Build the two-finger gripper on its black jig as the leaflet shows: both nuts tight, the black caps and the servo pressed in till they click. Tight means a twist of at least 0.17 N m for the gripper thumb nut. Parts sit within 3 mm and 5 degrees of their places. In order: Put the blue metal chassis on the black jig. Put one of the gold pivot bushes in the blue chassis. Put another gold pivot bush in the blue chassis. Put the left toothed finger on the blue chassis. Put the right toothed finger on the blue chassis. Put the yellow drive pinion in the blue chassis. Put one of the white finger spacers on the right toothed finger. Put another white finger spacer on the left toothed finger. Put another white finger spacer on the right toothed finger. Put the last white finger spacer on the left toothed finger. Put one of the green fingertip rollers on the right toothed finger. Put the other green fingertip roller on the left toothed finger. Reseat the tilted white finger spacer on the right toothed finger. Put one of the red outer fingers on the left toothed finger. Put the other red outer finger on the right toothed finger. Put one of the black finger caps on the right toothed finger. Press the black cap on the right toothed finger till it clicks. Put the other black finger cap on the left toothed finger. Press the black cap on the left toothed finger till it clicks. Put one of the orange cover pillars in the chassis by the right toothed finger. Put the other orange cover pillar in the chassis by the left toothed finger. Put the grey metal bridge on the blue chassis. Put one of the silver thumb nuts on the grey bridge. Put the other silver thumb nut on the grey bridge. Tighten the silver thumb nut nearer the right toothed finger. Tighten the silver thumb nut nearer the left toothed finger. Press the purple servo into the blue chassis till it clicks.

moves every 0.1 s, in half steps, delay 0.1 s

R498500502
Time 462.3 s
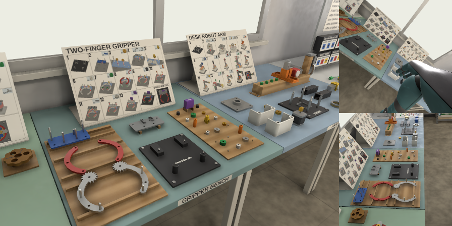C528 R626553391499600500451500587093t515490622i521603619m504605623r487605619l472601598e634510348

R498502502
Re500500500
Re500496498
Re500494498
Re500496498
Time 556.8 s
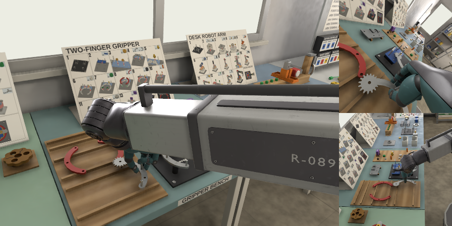C528 R486613387500600501573500568011t516534622i523561622m506560623r492529572l484530563e489558354

R533436524t501513495r500499496
R551440538m500494498r500499496l500500498
R567458548r500499496
R576478553
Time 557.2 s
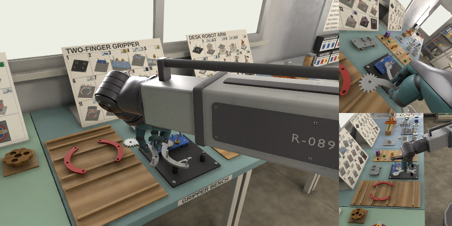C528 R497601395499600500573500568011t516535622i523561623m506560623r492528568l483530559e499548359

R580492556t500512496m500493497r500500497l501501499
R580498556
R580502556
R578506556r500500497l500501499
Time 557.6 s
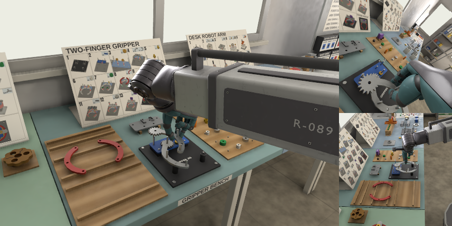C528 R514600407499600500573501568011t515534622i523561623m506560623r492528566l484530558e514547368

R571512551
R558518541
R538526527
R518530514
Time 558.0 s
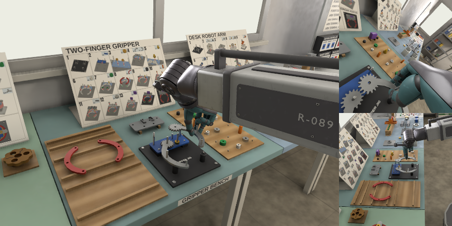C528 R527604416499600500573501568011t515534622i523561623m506560623r492528565l483531556e525550375

R507520505
hold
R500500502
hold
hold
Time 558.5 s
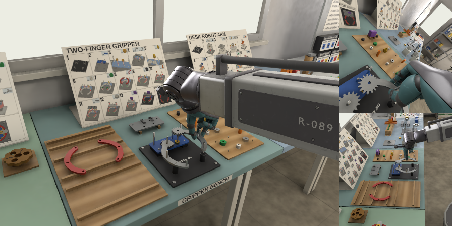C528 R528607416500600501573500568011t515534622i523561623m506560623r492528565l483531556e525552376

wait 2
R500500502502498502500
R500502500506494501500
R500504500506494499500
R500504502
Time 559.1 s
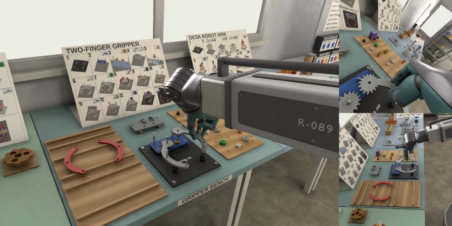C528 R527607416499600504571498571011t515534622i523561623m506560623r492528565l483531556e526553374

R500506502500498500500
R502508502
R502508502
R500508500
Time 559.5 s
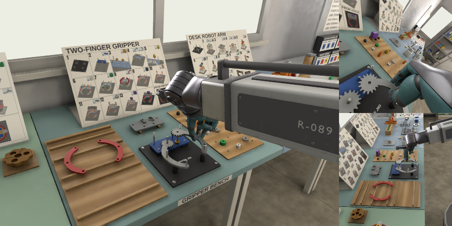C528 R528609416499600504570498571011t515534622i523561623m506560623r492528565l483531556e526554373

R500510500
R500512502
R500512502
R500512502
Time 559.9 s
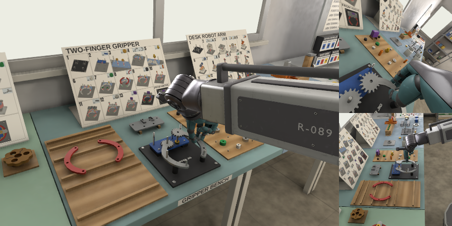C528 R528611416499600504570498571011t515534622i523561623m506560623r492528565l483531556e526557373

R500510502
R500508502
hold
hold
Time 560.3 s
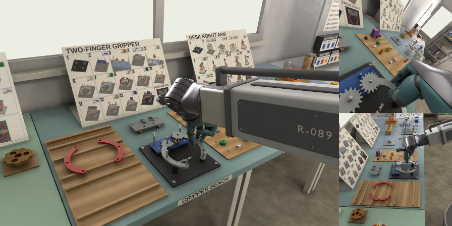C528 R527613416499600504570498571011t515534622i523561623m506560623r492528565l483531556e526558373

hold
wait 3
R500502502498500498500
R498502502493500493500
R499502504490498489500
